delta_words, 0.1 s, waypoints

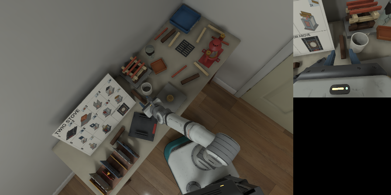R -123 1264 332, -53 65 54, 72 -1 70, 44. Camera 1340, -8 96 27, 100 9 0

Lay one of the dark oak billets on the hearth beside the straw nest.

R left 2 down 5 away 2 tipaway 1 cw 1 tipleft 1
